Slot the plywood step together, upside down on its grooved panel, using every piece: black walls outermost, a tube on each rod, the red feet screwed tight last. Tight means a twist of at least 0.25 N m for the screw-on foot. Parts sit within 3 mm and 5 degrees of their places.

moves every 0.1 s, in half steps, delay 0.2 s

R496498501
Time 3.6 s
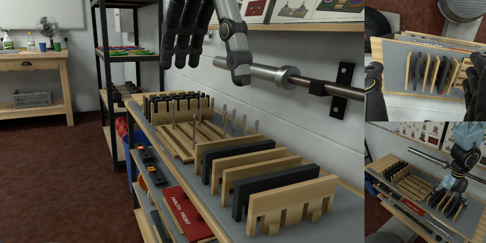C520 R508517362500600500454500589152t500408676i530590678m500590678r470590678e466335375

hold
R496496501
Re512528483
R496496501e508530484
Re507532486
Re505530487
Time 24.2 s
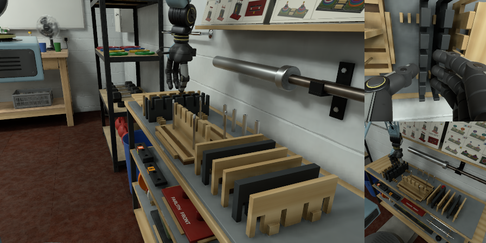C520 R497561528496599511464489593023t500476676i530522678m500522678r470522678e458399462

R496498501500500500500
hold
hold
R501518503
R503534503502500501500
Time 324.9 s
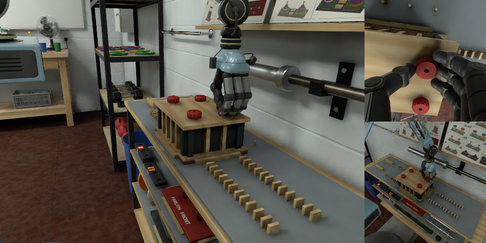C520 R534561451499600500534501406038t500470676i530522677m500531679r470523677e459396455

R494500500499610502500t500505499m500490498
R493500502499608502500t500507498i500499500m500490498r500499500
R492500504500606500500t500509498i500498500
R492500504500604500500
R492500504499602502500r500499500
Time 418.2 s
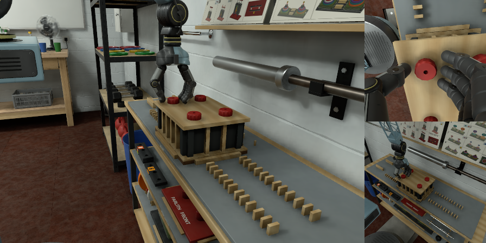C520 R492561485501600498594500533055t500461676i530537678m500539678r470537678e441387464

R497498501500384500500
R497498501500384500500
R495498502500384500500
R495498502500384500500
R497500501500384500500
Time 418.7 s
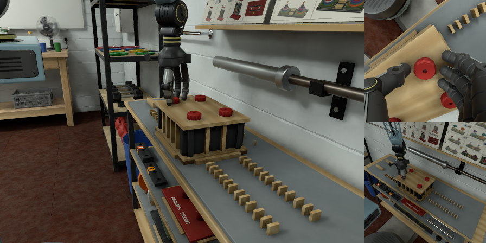C520 R492561485502600500518500598054t500461676i530538678m500538678r470538678e448386453

R498500499500386500500
R498500499500386500500
R497500501500388500500
R497500501500392500500
R497500503500394500500
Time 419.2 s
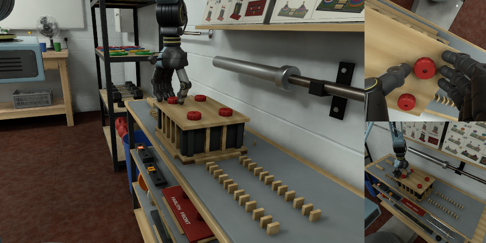C520 R492561485501600501425500566054t500461676i530538678m500538678r470538678e457388440

R497500501500396500500e565546411
R497500501500398500500
R497500501500400500500
R497500503500402500500
R495500502500402500500t500501500i500498500m500498500r500499500
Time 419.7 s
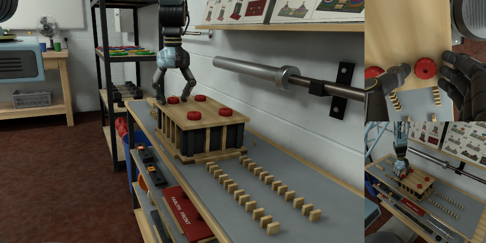C520 R492561485500600502402500478054t500461676i530538678m500538678r470538678e466394425

R496500501500402500500t500505500i500495500m500494500r500495500
R497500501500404500500t500508500i500492500m500491500r500492500
R497500503500428500500t500506500i500495500m500494500r500490500
R495500502500464500500t500505500i500495500m500494500r500495500
Rt500501500i500495500m500500499r500496500
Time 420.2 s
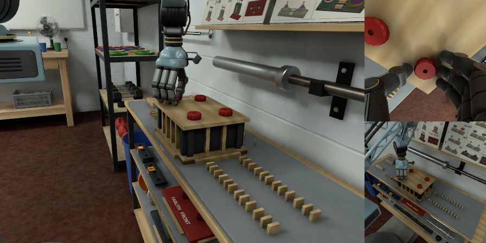C520 R492561485498600501453500412043t500466676i530532678m500532678r470532678e475402413

Rt500507498i500496499m500494498r500498499
Rt500515495i500494498m500491497r500494498
Rt500521493i500492497m500487497r500492497
hold
R496498499500524500500t500525491i500492498m500483496r500492498e513516477
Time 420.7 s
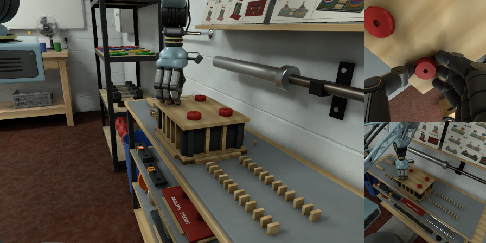C520 R492561485498600501461500408039t500469675i530525677m500531678r470525677e476404411

R496498499500562500500t500526490m500481495
R494498498500590500500t500528489i500493498m500478494r500493498
R492498497500598500500i500494499m500477494r500494499
R492498497500600500500t500527489m500476493
R492498499500600500500
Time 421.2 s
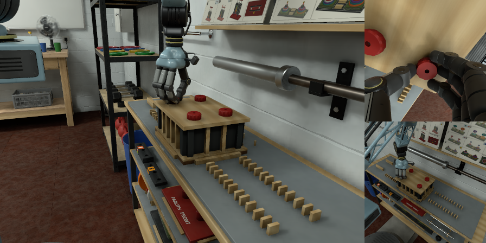C520 R492561485498600502425500434037t500472675i530515674m500532678r470515674e473401415

R491498501501602498500
R489498500501604498500
R489498502501606498500
R490498503498608499500
R490498505498610499500
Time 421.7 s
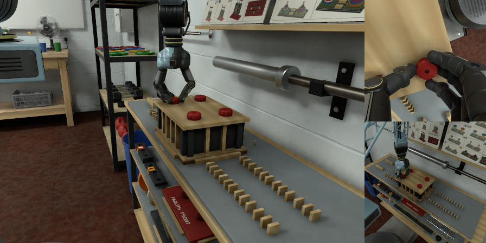C520 R493561485500600502401500517036t500473675i530512674m500532678r470512674e465393427

R489496507501612498500
R491496507501614498500
R491496507499616497500
R492496510498618499500
R492496510498620499500
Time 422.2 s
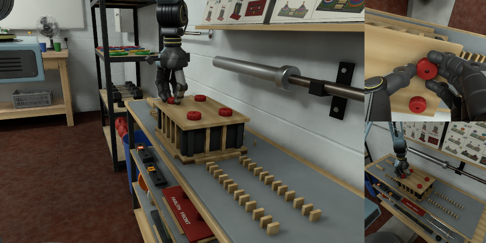C520 R492562484501600501459499591036t500473675i530512674m500532678r470512674e456388441

R494496511498622499500
R497496509499624497500
R497496509499624497500
R498496510498624499500t500528489i500499500m500474493r500498500
R501498509498626499500
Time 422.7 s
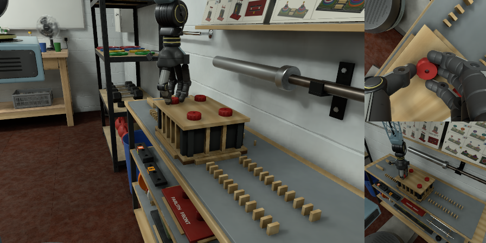C520 R492562484501600500560500580036t500473675i530512674m500532678r470512674e447386454

R501498509498626499500i500498500m500473493r500496499
R501498509498602499500m500472492r500499499
R504498508498562499500
R505498504500530500500
R506498502500516500500i500501500m500469491r500499500
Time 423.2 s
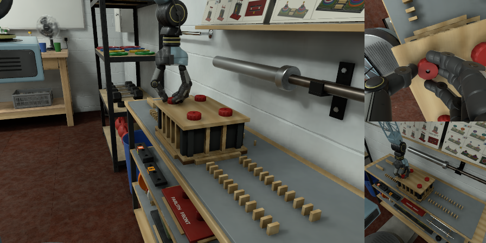C520 R491561485500600498600500498035t500475674i530509673m500533679r470510673e440387465

hold
hold
hold
hold
hold
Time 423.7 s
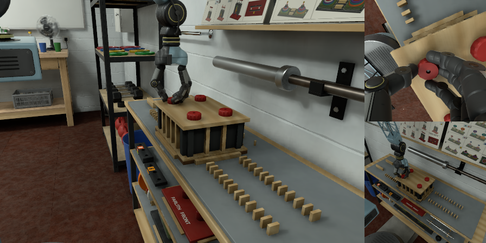C520 R491561485500600498600500492035t500476674i530510673m500534679r470510674e440387466

Rt500513496m500484497
Rt500501500m500499500r500501500
Rt500499500m500501500
Ri500501500
R504500501t500500499i500502500m500501500r500502500
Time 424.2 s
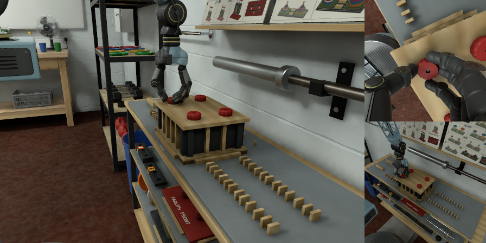C520 R491561485500600498600500491037t500474675i530510673m500535680r470511674e441388465

Rt500500499i500503500
Rt500497499i500508501m500505500r500507501
Rt500491500i500520503m500509499r500516503
Rt500488501i500522504m500511499r500520504
Rt500488501m500510499r500517503
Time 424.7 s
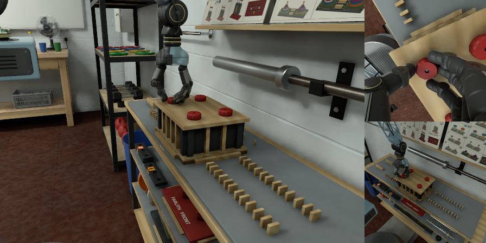C520 R491561485500600498599500489041t500471675i530513673m500535679r470513674e442388465

Rt500495501i500509502m500506499
Rt500500501r500505500
R492488504t500502500i500502501m500501499r500503500
R492470504t500502500m500497500
R485446501m500495501
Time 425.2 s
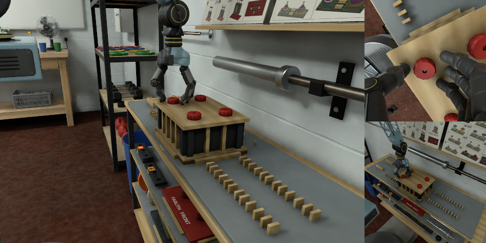C520 R493562485500600499599500489064t500460676i530534677m500547678r470535678e441388466

R473424499m500494501
R451416493t500495500i500506500m500501501r500506501
R433418484t500492500i500509500m500506500r500509501
R426428475t500488500i500512500m500510500r500512500
R427434473t500488500i500512500m500512500r500512500
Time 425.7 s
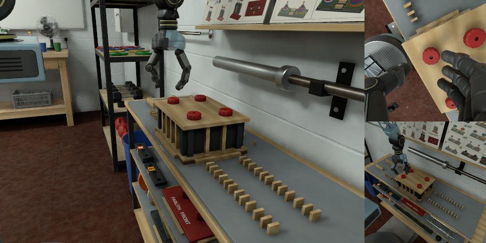C520 R487546483500600499599500489060t500460676i530538678m500543678r470538678e428378460

R439446475t500490500i500510500r500509500
R456460482i500506500m500504500r500506500
R473476488
Rm500498500
R504498495
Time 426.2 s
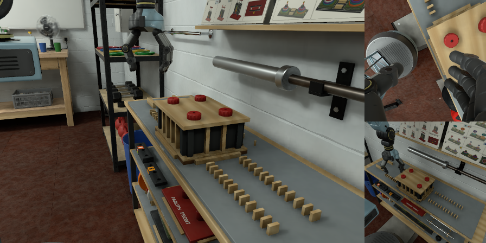C520 R471532478501600499599499489086t500446676i530552678m500555678r470552678e411367447

hold
hold
hold
R497498501
R495496502
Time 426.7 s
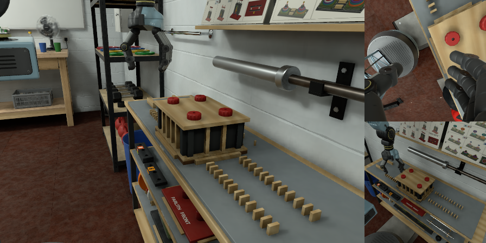C520 R471532477500600498599500488085t500445676i530553678m500554678r470553678e412367445

hold
hold
hold
hold
hold
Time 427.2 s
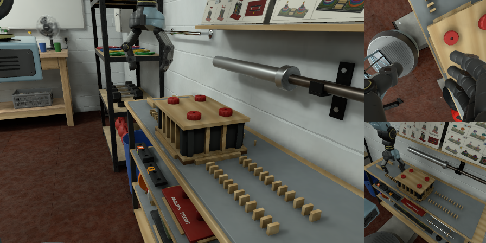C520 R472532476500600498599500489085t500445676i530553678m500554678r470553678e411367445

hold
hold
hold
hold
hold
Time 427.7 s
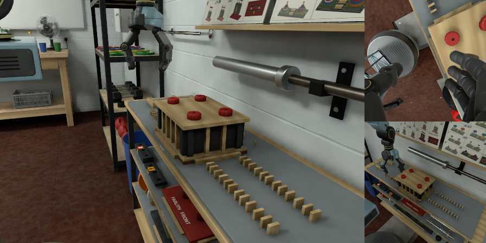C520 R471531477500600498599500489085t500445676i530553678m500554678r470553678e410367445

hold
hold
hold
hold
hold
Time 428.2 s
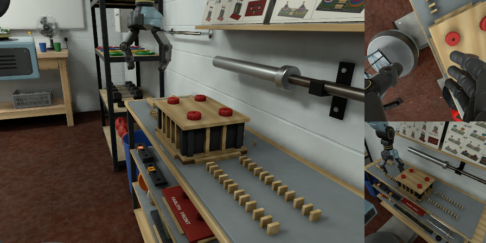C520 R470531477500600498599500489085t500445676i530553678m500554678r470553678e411367445

hold
hold
hold
hold
hold
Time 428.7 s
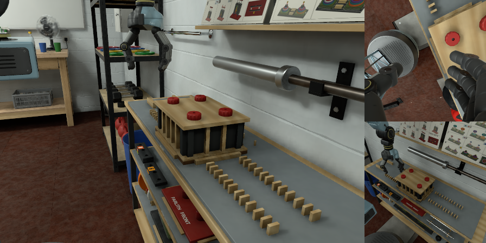C520 R471531477500600498599500489085t500445676i530553678m500554678r470553678e412367445

done
